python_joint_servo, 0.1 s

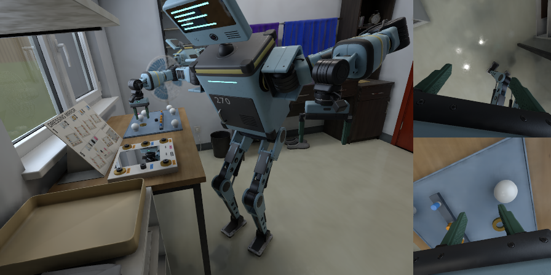R joints 122 113 -97 113 -93 86 -46, 274 -602 94, -1 0 -100, 71 -70 0, 60. L joints 82 124 -56 141 -76 76 -134, 237 460 172, -1 0 -100, 41 -91 -1, 110. Torso joints 364. Base. Camera 927 646 474, -64 -66 -39, -69 72 -9
right.servo_j([2.130, 1.971, -1.693, 1.964, -1.623, 1.498, -0.799])
right.gripper.move(0.060)
left.servo_j([1.434, 2.170, -0.973, 2.465, -1.325, 1.324, -2.344])
left.gripper.move(0.110)
torso.move(0.364)
base.move(0.000, 0.000, 0.000)

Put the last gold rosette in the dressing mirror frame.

right.servo_j([2.145, 2.001, -1.714, 1.820, -1.630, 1.498, -0.964])
left.servo_j([1.427, 2.164, -0.981, 2.466, -1.337, 1.318, -2.338])
torso.move(0.367)
